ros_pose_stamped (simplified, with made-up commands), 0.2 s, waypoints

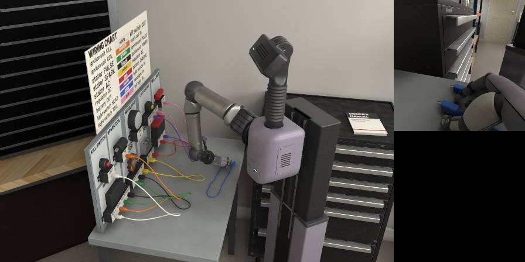R 18 -418 12, -51 -52 -68, -72 70 0, 17, tips 13 19 105, 13 60 106, 6 37 62, -9 34 56. Base. Camera 809 1054 1122, -35 -80 -49, -91 40 -1
pose: {position: {x: 0.0177, y: -0.4176, z: 0.0121}, orientation: {x: 0.357, y: -0.845, z: 0.156, w: 0.366}}
gripper: {position: 0.0171}
thumb: {thumb_x: 0.0127, thumb_y: 0.0186, thumb_z: 0.1047}
index: {index_x: 0.0127, index_y: 0.0599, index_z: 0.1058}
middle: {middle_x: 0.0056, middle_y: 0.0367, middle_z: 0.0620}
ring: {ring_x: -0.0086, ring_y: 0.0339, ring_z: 0.0557}
base: {forward: 0.0000, left: 0.0000, turn_left: 0.000}

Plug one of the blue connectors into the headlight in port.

pose: {position: {x: 0.0175, y: -0.4177, z: 0.0120}, orientation: {x: 0.353, y: -0.847, z: 0.155, w: 0.366}}
gripper: {position: 0.0074}
thumb: {thumb_x: 0.0127, thumb_y: 0.0246, thumb_z: 0.1047}
index: {index_x: 0.0127, index_y: 0.0519, index_z: 0.1059}
middle: {middle_x: 0.0055, middle_y: 0.0363, middle_z: 0.0619}
ring: {ring_x: -0.0082, ring_y: 0.0334, ring_z: 0.0553}
base: {forward: 0.0003, left: -0.0002, turn_left: 0.000}
